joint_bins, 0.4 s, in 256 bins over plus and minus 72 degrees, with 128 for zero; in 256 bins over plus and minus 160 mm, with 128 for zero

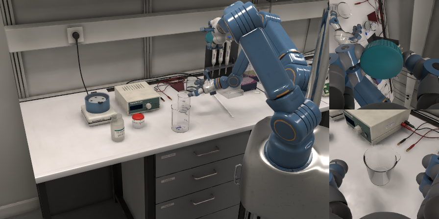R joints 48 42 2 114 -46 -49 85, 509 -438 134, 91 -1 -41, -1 -100 0, 99, tips 0 -62 116, 15 60 118, -15 61 117. L joints -29 39 38 96 -80 30 -122, 411 -304 461, 50 -66 -56, 34 -45 83, 45, tips 0 33 116, 15 -34 117, -15 -34 117. Torso joints 332. Camera 85 1191 882, 30 -83 -46, -94 -35 1

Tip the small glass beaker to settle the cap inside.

128 135 128 123 129 125 126 202 128 133 128 128 124 128 128 124 128 128 128 128 128 128 128 128 65 128 128 128 128 128 128 128 128 128 128
